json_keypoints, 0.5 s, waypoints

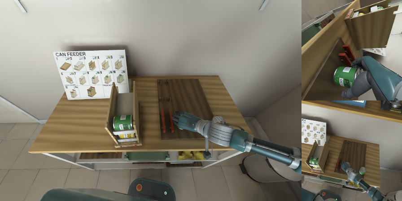R 450 -121 881, 64 -5 -77, 8 100 0, 81, tips 15 -2 125, 21 94 126, 4 94 126, -13 95 122, -28 96 106. Base. Head 9 52. Camera 127 8 1444, 61 10 -79, 16 -99 0
{"arm": {"points": [373.3, -114.9, 972.7, 446.5, -170.7, 880.7, 454.0, -70.4, 880.9], "thumb": [15.1, -1.5, 125.0], "index": [21.3, 94.1, 125.5], "middle": [3.9, 93.9, 125.6], "ring": [-12.7, 94.8, 121.8], "little": [-27.8, 96.4, 106.4]}, "base": [0.0, 0.0, 0.000], "head": [0.164, 0.903]}

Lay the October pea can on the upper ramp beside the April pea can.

{"arm": {"points": [373.3, -114.8, 972.9, 446.9, -164.8, 880.9, 453.6, -76.3, 881.0], "thumb": [15.3, 2.0, 125.0], "index": [21.2, 86.0, 125.5], "middle": [3.9, 84.9, 125.6], "ring": [-12.6, 87.8, 121.8], "little": [-27.8, 91.1, 109.0]}, "base": [-0.1, -0.1, 0.000]}
